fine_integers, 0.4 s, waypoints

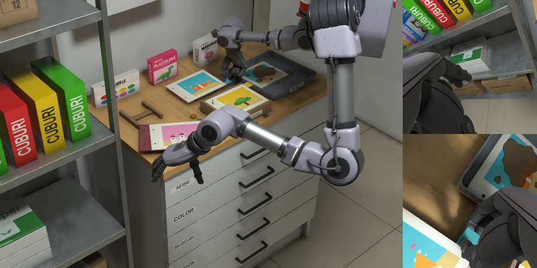R 465 -407 34, 29 44 -85, -46 -72 -53, 7, tips 16 42 119, 22 65 124, 5 63 123, -11 40 61, -27 38 56. L 381 348 179, 0 0 -100, -100 0 0, 96, tips 15 12 123, 26 -105 124, 5 -106 125, -16 -106 122, -40 -102 103. Base. Camera -60 1516 1239, 25 -77 -59, -95 -31 0
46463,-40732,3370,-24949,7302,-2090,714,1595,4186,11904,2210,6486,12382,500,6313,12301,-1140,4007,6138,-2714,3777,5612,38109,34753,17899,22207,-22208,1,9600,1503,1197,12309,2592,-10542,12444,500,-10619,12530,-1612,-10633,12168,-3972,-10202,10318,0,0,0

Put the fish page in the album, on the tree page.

46121,-41181,4121,-24156,7081,-2347,0,1896,6170,11054,2086,4929,11947,500,4929,11782,-1142,4107,5742,-2717,3879,5274,38119,34754,17903,22213,-22211,-2,9600,1500,1194,12310,2592,-10540,12445,500,-10616,12531,-1611,-10633,12168,-3972,-10201,10319,0,-3,-1
